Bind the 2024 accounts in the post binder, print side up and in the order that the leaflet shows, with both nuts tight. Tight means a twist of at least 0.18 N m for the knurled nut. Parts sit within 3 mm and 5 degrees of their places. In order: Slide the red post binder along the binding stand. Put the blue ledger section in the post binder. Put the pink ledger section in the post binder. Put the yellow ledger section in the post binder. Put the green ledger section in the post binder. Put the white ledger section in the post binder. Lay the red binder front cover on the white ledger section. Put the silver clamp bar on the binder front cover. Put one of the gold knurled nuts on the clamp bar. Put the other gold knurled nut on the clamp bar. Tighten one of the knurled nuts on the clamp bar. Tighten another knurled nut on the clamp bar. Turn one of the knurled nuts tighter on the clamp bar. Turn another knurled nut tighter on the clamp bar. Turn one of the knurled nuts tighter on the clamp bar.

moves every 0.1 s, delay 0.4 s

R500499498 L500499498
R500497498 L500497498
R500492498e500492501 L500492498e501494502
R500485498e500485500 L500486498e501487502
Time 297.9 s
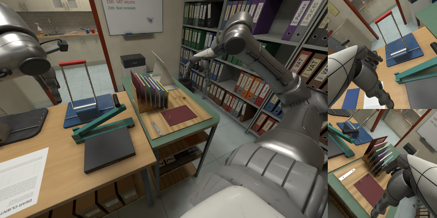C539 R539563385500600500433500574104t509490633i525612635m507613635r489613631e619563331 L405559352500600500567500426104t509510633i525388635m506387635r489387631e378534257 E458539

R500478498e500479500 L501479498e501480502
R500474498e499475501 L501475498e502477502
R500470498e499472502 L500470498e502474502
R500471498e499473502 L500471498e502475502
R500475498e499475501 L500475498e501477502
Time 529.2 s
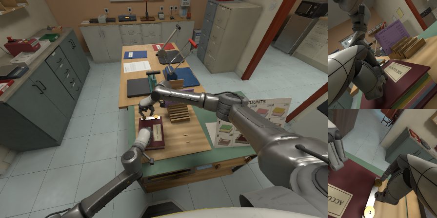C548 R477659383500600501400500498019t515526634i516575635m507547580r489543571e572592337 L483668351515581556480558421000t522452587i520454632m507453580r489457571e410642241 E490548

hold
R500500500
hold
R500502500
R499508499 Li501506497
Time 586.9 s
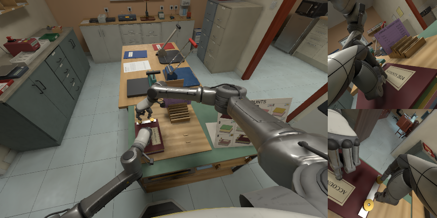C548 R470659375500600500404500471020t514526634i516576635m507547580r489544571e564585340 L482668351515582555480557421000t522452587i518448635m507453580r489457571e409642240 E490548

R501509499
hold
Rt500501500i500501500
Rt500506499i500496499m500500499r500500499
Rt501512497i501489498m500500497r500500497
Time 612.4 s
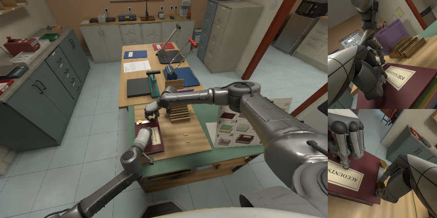C548 R483665377500600500400500500008t516533634i518568635m507547570r489545562e579581340 L482668351515582556480557421000t522452587i519448635m507453580r489457571e409641240 E490548

Ri501501500
Rt500499500
Ri499500500
R501500499t500497500i500502500
Rt499494500i499506500m500499503r500499503
Ri499507500m500500506r500499505
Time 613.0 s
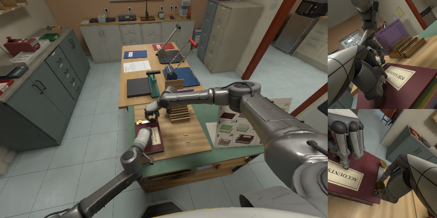C548 R483665377500600500400500500011t515532634i518570636m507548570r489546562e579581340 L482668351515582556480557421000t522452587i519448635m507453580r489457571e409641240 E490548

Ri498507500m500500507r500498507
Rt500499500m500500506
Ri499504500m500500502r500499504
Rm500500502
Rm500500502
Rr500500501
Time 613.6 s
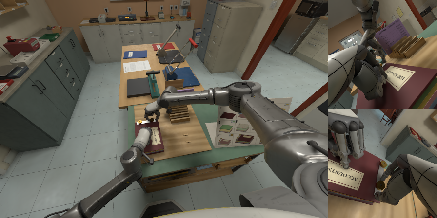C548 R483665378500600500400500500020t515526634i517576635m507547575r489544567e579581339 L482668351515582555480557421000t522452587i519448635m507453580r489457571e409641240 E490548

Ri499500500
hold
R500499499500499500500i500499500
R500499499500492500500
R500500499500485500500i501499501
R499499499500481500500i500498501
R499499499500480499500
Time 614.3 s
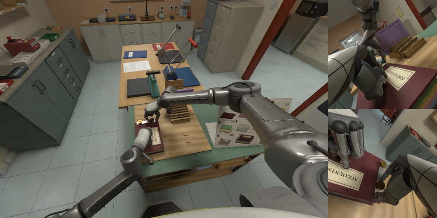C548 R483665377500600500400500500021t514525634i515579635m507547580r489543571e579581339 L482668351515582556480557421000t522452587i519448635m507453580r489457571e409641240 E490548

R500500499500480499500i500498500
R500500498499481500500i501498500
R500500498499488500500
hold
hold
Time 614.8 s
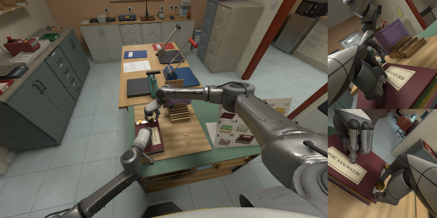C548 R483665378500600501404500471020t514525634i516577636m507547580r489543571e573582340 L482668351515582556480557421000t522452587i519448635m507453580r489457571e409641240 E490548

Ri500500499
Rt500501500i500496499
R501500499t501504500i500494499
R502499500i500496500
Rt501504500i500496500
Rt501504500i500501500
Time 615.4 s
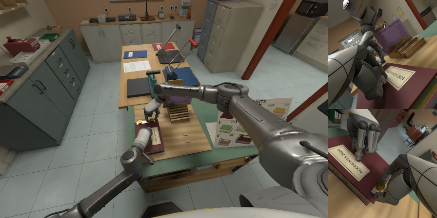C548 R483665377499600500409499458020t514525634i516576635m507547580r489543571e568584340 L482668351515582556480557421000t522452587i519448635m507453580r489457571e409641240 E490548

hold
Rt501503500
Rt500499500i500499500
R500500498500501500500t500509498i501489498m500500499r500500498
R500500498500508500500t500506498i501492498m500500497r500501497
R501499499500516500500t500507498i501491498
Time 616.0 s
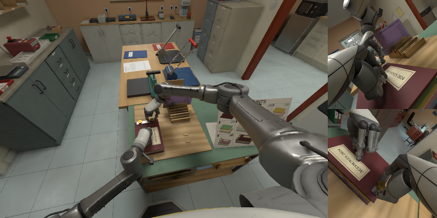C548 R484665378500600500409500458012t515532634i516574635m507547580r489543571e568583340 L482668351515582555480557421000t522452587i519448635m507453580r489457571e409641240 E490548

R501499499501519500500t500508498i501491498m500500497r500501497e515494500
R501499499501520500500t501510498i501490498
R501500499500520500500t501511497i501489497m500500498r500500498
R501500499500519500500t500511497i501487497m500500498
R501499499501512500500t501513496i502486496r500500499
Rt501514496i502485496m500500498r500500499
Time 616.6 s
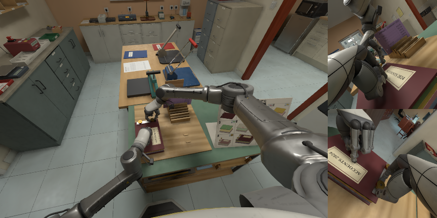C548 R483665378500600500403500475009t516533634i517571635m507547577r489544568e573582340 L482668351515582556480557421000t522452587i519448635m507453580r489457571e409641240 E490548

Rt501515495i502484495
R501500499500501500500t501516495i501483495r500500499
Rt502517494i502482494r500501499
Rt501518494i502481494m500501499r500501498
Rt501514496i502485496r500500499
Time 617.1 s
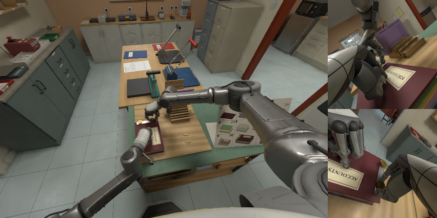C548 R484665378500600500400500500008t516534634i517571635m507547574r489544566e578580340 L482668351515582555480557421000t522452587i519448635m507453580r489457571e409642240 E490548

Rt500505499i500495499m499500500r500499500
Rt500499500i500501500m500499501r500499501
hold
Rt500499500i500501500
Rt500499500
Rt500497500i500503500
Ri500504500
hold
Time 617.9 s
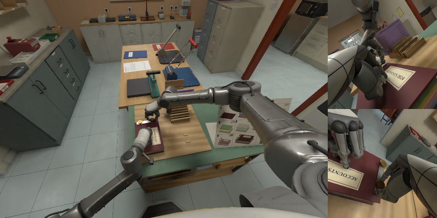C548 R484665378500600500400500500010t516534634i517572635m507547573r489544564e579580340 L482668351515582556480557421000t522452587i519448635m507453580r489457571e409642240 E490548

Rt500499500
Ri499503500
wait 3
R500499498500492500500i500502501
R499499498500484500500
R498498498500480500500
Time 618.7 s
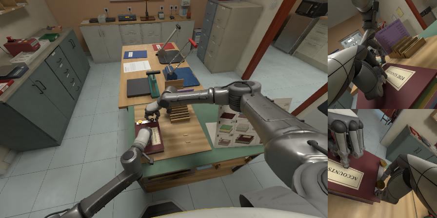C548 R484665378500600500400500501015t515530634i516576635m507547573r489544565e579580340 L482668351515582556480557421000t522452587i519448635m507453580r489457571e409642240 E490548

R499498498500480500500i501500500
R500498499500480500500
R500498499500481500500t500497500i500498500m500500503r500500503
R500498499500488500500t499496500m499500505r500499505
Rm499500505r500499505
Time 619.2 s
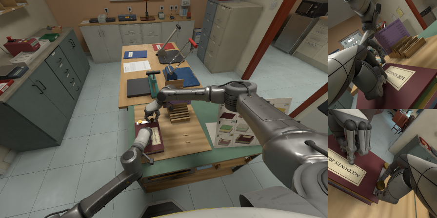C548 R483665377500600500402500482016t515530634i516577635m507547573r489544565e575581340 L482668351515582555480557421000t522452587i519448635m507453580r489457571e409642240 E490548

hold
Rm500500502r500500502
R500499499t500501501i500498500m500500502
Rt501504501i500495500
R499499500
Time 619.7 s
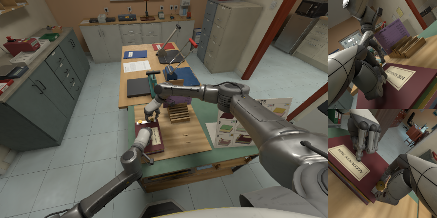C548 R483665377499600500409500458019t515526634i517576636m507547578r489543570e569583340 L482668350515582556480557421000t522452587i519448635m507453580r489457571e409642240 E490548

Rt501506500i500495500
Rt501505500i500495500
Rt501505500i500497500
Rt500506498i500493498
Rt501517494i502481494m500501498r500501498
Rt503528489i505471488m500500496r500500497
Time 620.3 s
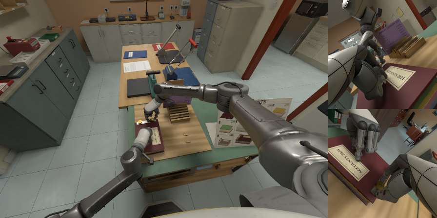C548 R483665378500600500409500458011t515531635i517571636m507546580r489543571e568583340 L482668351515582555480557421000t522452587i519448635m507453580r489457571e409642240 E490548

Rt503531487i506468486r500500497
Rt503531487i503468486m500500497r500500497
Rt504531487m500500497r500500497
Rt504531487m500500497r500500497
Rt504531487m500500497r500501497
Rt504531487m500500497r500501497
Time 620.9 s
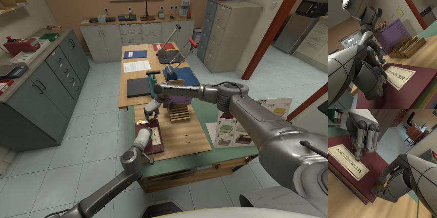C548 R483665378500600500409500458007t516534634i520569635m507547576r489544568e568583340 L482668350515582555480557421000t522452587i519448634m507453580r489457571e409642239 E490548

Rt504531487m500500497r500501497
Rt504531487m500500497r500501497
Rt504531487m500501497
R500499499500502500500t504531487r500501499
R500499499500508500500t504531487m500501499r500501499e504496501
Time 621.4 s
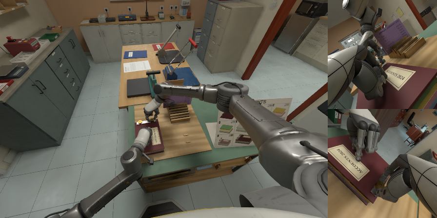C548 R483665378500600500409500458007t516534634i519569635m507547572r489545564e568583340 L482668350515582555480557421000t522452587i519448635m507453580r489457571e409642240 E490548

R501498499500515500500t504531487
R501498498500519500500t504531487
R501499498500521500500t505531487
R501499499500521500500t505531487
R501499499501519500500t505531487
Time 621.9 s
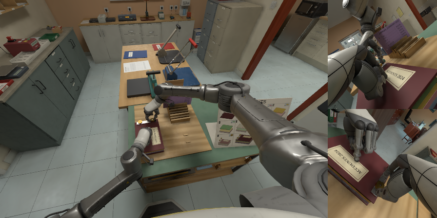C548 R483665378500600500406500465008t516534634i519569635m507548568r489546560e569582341 L482668351515582556480557421000t522452587i519448635m507453580r489457571e409642240 E490548

R500499498501512500500t505531487
hold
R500499499
hold
Rt504524491i502476491
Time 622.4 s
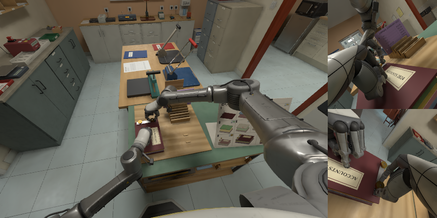C548 R483665378500600500400500498008t516534634i519569635m507548568r489546560e577579341 L482668351515582556480557421000t522452587i519448635m507453580r489457571e409642240 E490548

R501499499500501500500t501508498i500492498
Rt500499500i499500500
Ri499500500
Rt500499500i500500499
R500499499i500500499
Rt500498500i501502500
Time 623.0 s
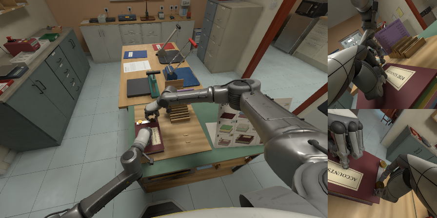C548 R483665378500600500400500500009t516533634i520569636m507548568r489546560e578579340 L482668351515582555480557421000t522452587i519448635m507453580r489457571e409642240 E490548

Rt499493499i500506500m500499504r500499503
Ri498507500m500499506r500499506
Rt499496500i497504500m500500506r500499506
Ri498500500m500500507r500499506
Ri499498500m500500506r500499505
Rr500499504
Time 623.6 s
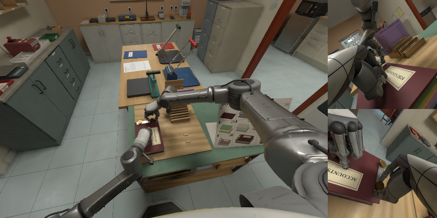C548 R483665378500600500400500500014t515530634i520572636m507548568r489546560e578579340 L482668351515582555480557421000t522452587i519448635m507453580r489457571e409642240 E490548

Rm500500502
Rr500499501
Rm500500501
hold
R501499498500499500500
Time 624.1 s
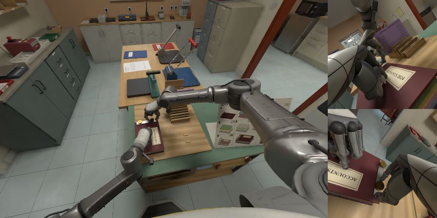C548 R483665378500600500400500500020t514525634i517577635m507547579r489544569e578579340 L482668351515582555480557421000t522452587i519448635m507453580r489457571e409642240 E490548

R501499498500492500500
R501499498500484500500
R500499498500480500500
R499499498500481500500
R500498498500488500500
R500498498
hold
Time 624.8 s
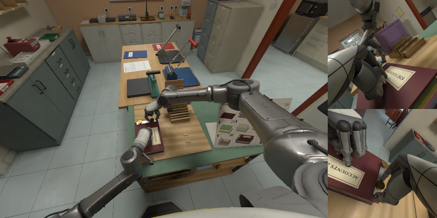C548 R483665378500600500401500489020t514525634i517576635m507547580r489543571e576579341 L482668351515582556480557421000t522452587i519448635m507453580r489457571e409642240 E490548

hold
Rt500503500i499497500
R500499500t501505500i500495500
Ri500495500
R501499499t501504500i500495500
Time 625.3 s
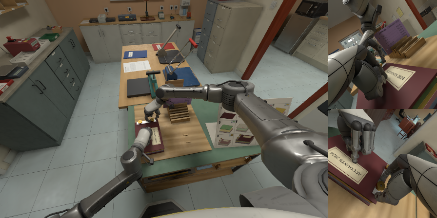C548 R483665377500600500404500471020t514525634i517576635m507547580r489543571e573581341 L482668351515582556480557421000t522452587i519448635m507453580r489457571e409642240 E490548

Rt501504500i500495500
Ri500500499
Rt501504500i500500499
Rt500499500i500497499
Rt501510497i502484497m500500498r500500499
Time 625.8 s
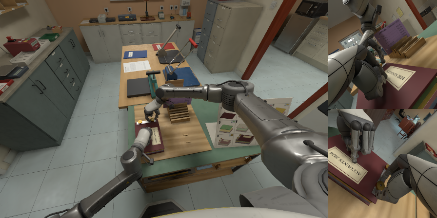C548 R483665377500600500404500471012t515531634i516572636m507547580r489543571e572581341 L482668351515582555480557421000t522452587i519448635m507453580r489457571e409642240 E490548

R500499499t502522492i504473491m500500496r500500497
Rt503530487i506466486
Rt503530488m500500497r500500497
Rt503530488m500500497r500500497
Rt503529488m500500497r500500497
Rt503529488m500500497r500501497
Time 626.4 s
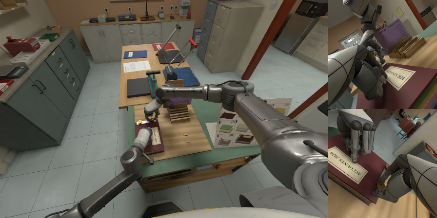C548 R483665377500600500404500471008t516534634i516570636m507547578r489543570e572581341 L482668351515582555480557421000t522452587i519448635m507453580r489457571e409642240 E490548

Rt503529488m500500497r500501497
Rt503529488m500500497r500501497
Rt503529488m500500497r500501497
Rt503529488m500500497
Rt503529488m500501498r500501499
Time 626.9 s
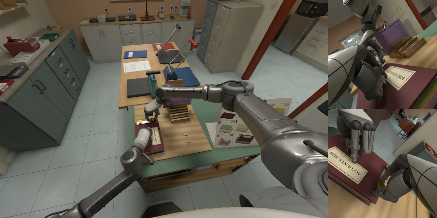C548 R483665377500600500404500471007t516535634i516570635m507547573r489544565e572581341 L482668351515582556480557421000t522452587i519448635m507453580r489457571e409642240 E490548

R501499499500504500500t503529488m500501498r500502499
R501499499500512500500t503529488m500501499e507494501
R501499499500518500500t503529488
R501499499500520500500t503529488
R501499499500516500500t503529488
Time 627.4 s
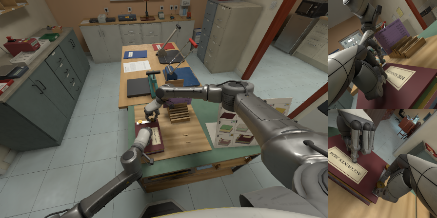C548 R483665377500600500404500471008t516535634i516570635m507548569r489545561e572581341 L482668351515582556480557421000t522452587i519448635m507453580r489457571e409642240 E490548

R501499499500509500500t503529488
Rt503530487
Rt503530487
Rt503530487
Rt503530487
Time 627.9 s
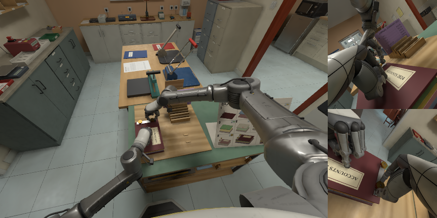C548 R483665378500600500400500498008t516535634i517569635m507548568r489547560e577577341 L482668351515582556480557421000t522452587i519448635m507453580r489457571e409641240 E490548

Rt503530488
Rt503529488
Rt503530488
Rt501516495i503483495
Rt500501500i500500501
Rt500499500i500501500
hold
Rt500499500i500500499
hold
Rt499495500i499503500m500500501
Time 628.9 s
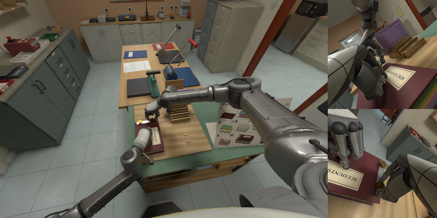C548 R483665378500600500400500500010t516533634i517571636m507548568r489547560e578577341 L482668351515582556480557421000t522452587i519448635m507453580r489457571e409641240 E490548

Rt499493500i499505500m500499506r500498505
Ri499505499m500498508
Ri500501500m500498508r500499506
Rm500500506r500499506
Ri500498500m500500502r500499505
Rm500500502r500499504
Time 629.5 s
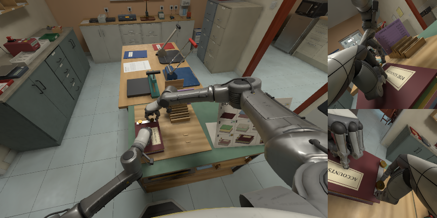C548 R484665378500600500400500501018t515527634i516576636m507548571r489546563e578577341 L482668351515582555480557421000t522452587i519448635m507453580r489457571e409641240 E490548

Rm499500502
hold
hold
Rm500501501
hold
hold
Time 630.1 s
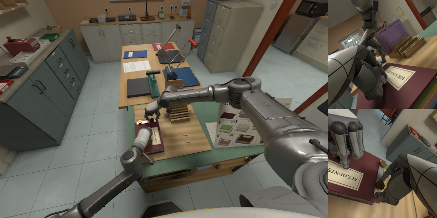C548 R484665378500600500400500501019t514526634i516576635m507546579r489544571e578577341 L482668351515582555480557421000t522452587i519448635m507453580r489457571e409641240 E490548

R500499498501492500500
R500499498501484500500
R499499498500480500500
R499499498499480500500
R500498499499480500500
R500498499500482500500
R500499499500488500500
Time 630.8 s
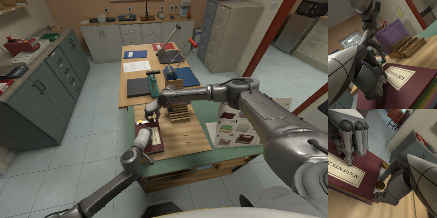C548 R484665377500600501401500486020t514526634i516576635m507547580r489544571e576578341 L482668351515582556480557421000t522452587i519448635m507453580r489457571e409641240 E490548

hold
hold
hold
Rt500501500i500499500
Rt501504500i500495500
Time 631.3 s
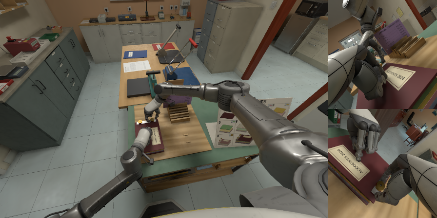C548 R483665377499600500409499458020t514526634i516576635m507547580r489544571e569581341 L482668350515582555480557421000t522452587i519448635m507453580r489457571e409641240 E490548

hold
Rt501504500i500495500
Rt500503500i500495500
Rt500503500i500499500
Rt500503501
Rt501503500
Rt500505498i501491498m500500499
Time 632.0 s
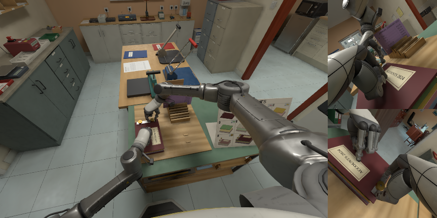C548 R483665377500600500409500458014t515530634i516572636m507547580r489544571e568581341 L482668350515582555480557421000t522452587i519448635m507453580r489457571e409641240 E490548

Rt501516494i503479493m500500497r500500497
Rt502527489i505469487m500500496
Rt503529488i506468486r500500497
Rt503529488i504469487m500500497r500500497
Rt503529488m500500497r500500497
Rt503529488m500500497r500500497
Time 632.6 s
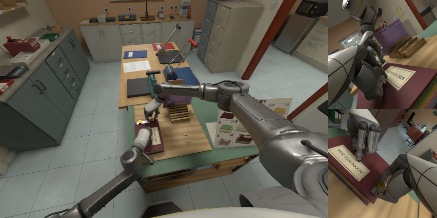C548 R483665377500600500409500458009t516533634i517569635m507547579r489544570e568581341 L482668350515582555480557421000t522452587i519448635m507453580r489457571e409641240 E490548

Rt503529488m500500497r500501497
Rt503529488m500500497r500501497
Rt503529488m500500497r500501497
Rt503529488m500500497r500501497
Rt503529488m500500497
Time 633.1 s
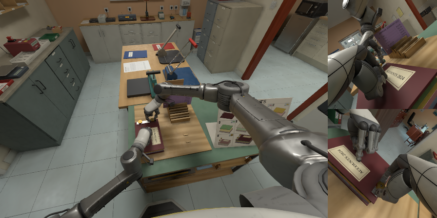C548 R483665377500600500409500458008t516534633i516569635m507547574r489544565e568582341 L482668351515582556480557421000t522452587i519448635m507453580r489457571e409641240 E490548

R500499500500502500500t503529488m500501498r500501499
R500499500500509500500t503529488m500501498e504495501
R501498499501516500500t503529488
R501498499501520500500t503530488
R501499501501521500500t503529488
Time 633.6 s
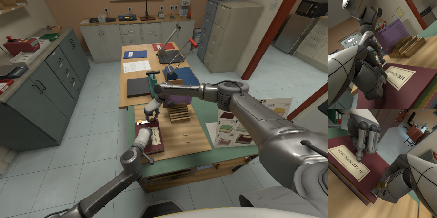C548 R483665377500600500409500458008t516534633i516569635m507548569r489546561e568582341 L482668351515582556480557421000t522452587i519448635m507453580r489457571e409641240 E490548

R501499502500520500500t503529488
R501498503500519500500t503529488
R501498503501513500500t503529488i505471488
Rt503529488
Rt503530488
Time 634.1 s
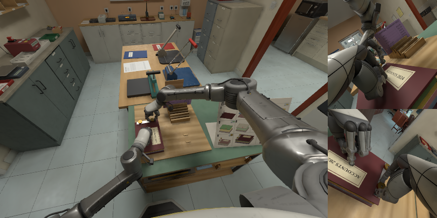C548 R483665377500600500401500486008t516534633i516568635m507548567r489546560e574578342 L482668351515582556480557421000t522452587i519448635m507453580r489457571e409642240 E490548

R501499499t503529488i502470487
Rt503529489
Rt504529488
Rt503523492i502477491
Rt501508498i501492498
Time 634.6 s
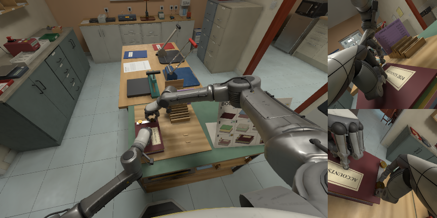C548 R483665377500600500400500500008t516534633i521568635m507548567r489546560e577576341 L482668351515582555480557421000t522452587i519448635m507453580r489457571e409641240 E490548

Rt500499500i501500500
Ri501501500
hold
Rt500499500i500500499
R501499499t500497500i500502500
Rt499494500i499505500m500499504r500499503
Ri498506500m500499506r500498506
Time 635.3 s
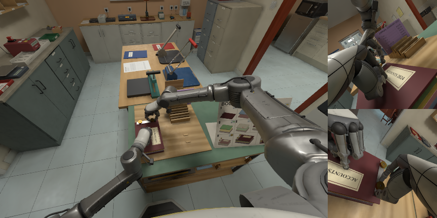C548 R483665377500600500400500500012t516532634i520571636m507548567r489546560e577576341 L482668351515582555480557421000t522452587i519448635m507453580r489457571e409642240 E490548

Ri497504500m500500507r500497507
Ri498500500m500500507r500499506
Rm500500506r500500505
Rm500500502r500500503
Rm500500502
Rm500500502r500500501
